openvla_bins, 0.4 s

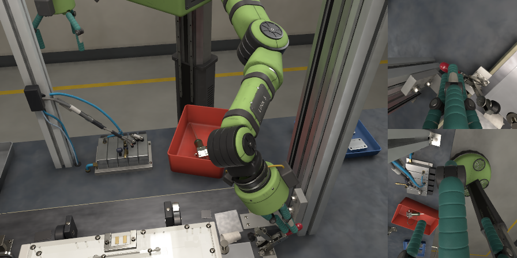R -316 -212 901, 1 76 65, -80 -39 46, 102. L 183 187 701, 53 69 49, -30 70 -65, 8. Camera 671, -1 -76 -65

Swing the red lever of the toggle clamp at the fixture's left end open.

128 128 128 128 128 128 255 132 131 132 128 128 128 22
